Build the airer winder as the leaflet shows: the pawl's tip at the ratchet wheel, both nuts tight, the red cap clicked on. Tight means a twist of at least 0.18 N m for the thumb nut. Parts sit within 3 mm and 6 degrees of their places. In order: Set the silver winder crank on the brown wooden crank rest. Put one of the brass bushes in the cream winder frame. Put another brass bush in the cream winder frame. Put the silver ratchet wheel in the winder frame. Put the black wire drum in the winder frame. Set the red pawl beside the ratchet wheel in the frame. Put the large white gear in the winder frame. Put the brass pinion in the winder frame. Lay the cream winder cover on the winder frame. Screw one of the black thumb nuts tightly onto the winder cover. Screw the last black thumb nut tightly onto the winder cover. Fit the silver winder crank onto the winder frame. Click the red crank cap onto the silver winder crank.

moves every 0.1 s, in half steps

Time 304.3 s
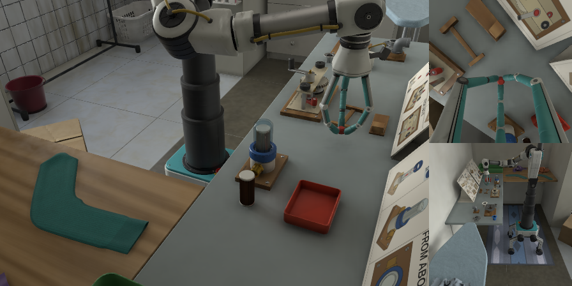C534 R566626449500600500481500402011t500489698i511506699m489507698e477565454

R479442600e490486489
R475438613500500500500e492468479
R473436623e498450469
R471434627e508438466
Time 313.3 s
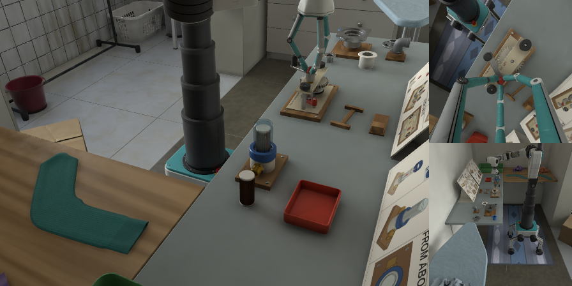C534 R556610496500600501593500464011t500489698i510507699m488507698e484543445

hold
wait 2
Rt500514495i480489491m519489492
R500496504t500505499i493496498m507496498
R500494504t500499500i501500500m499500500
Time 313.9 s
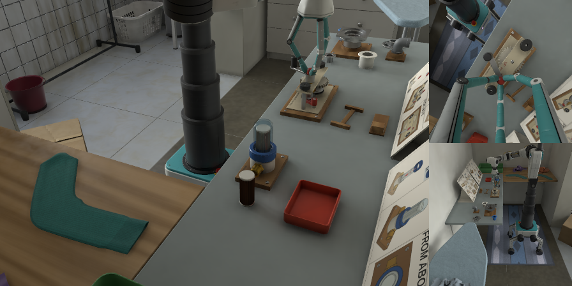C534 R556611496500600500593500464012t500489698i510507699m488507698e484544445

R499492502t500499500i501501500m499501500
R499484502t500499500i501501500m499501500
R499474502t500498500i501501500m498501500
R499456502t500494500i505503500m495503500
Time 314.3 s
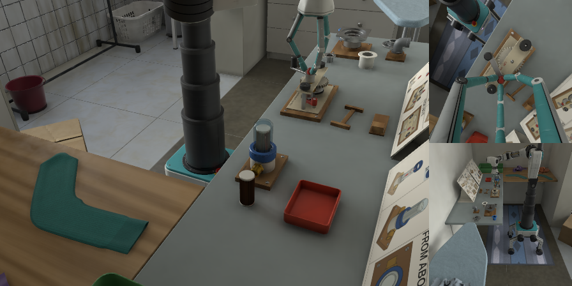C534 R556609496500600501593500464017t500487699i512508699m486508699e484543445

R498444504t500487500i511506500m490506500
R498438504t500485500i513507500m488507500
R498440504
R501450503t500495500i505502500
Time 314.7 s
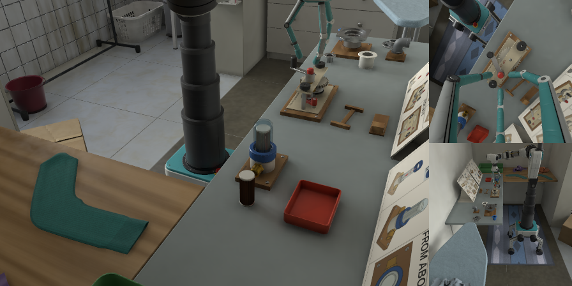C534 R556600496500600500593500464047t500471699i525515699m474515699e485540444

R499462502t500498501m499500501
R499476502
R498488504
hold
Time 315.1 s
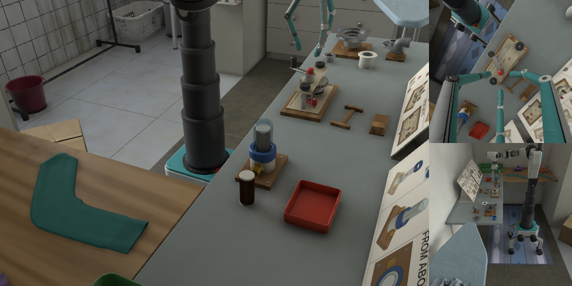C534 R556596496500600501593500464050t500469700i527516699m473516700e486538444

hold
hold
R494498499500500496500
R486498496500500491500
R478500490502500486500
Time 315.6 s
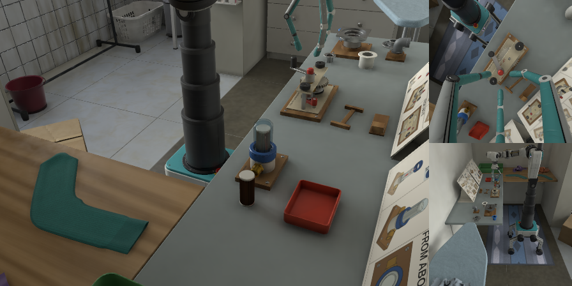C534 R555596496502600500593499464050t500469700i527516699m473515700e484538443

R470502485502500481500
R460502481503500473500
R452504475503500468500
R443506471505500463500
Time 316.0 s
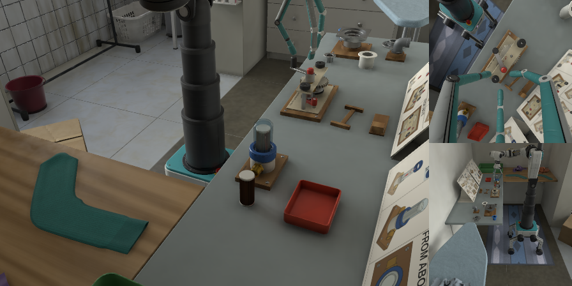C534 R551597493515599502592487463050t500469700i527516699m473515700e469536440

R436506468508500457500
R432508466507502453500
R430506465508500451500
R430506465505500452500
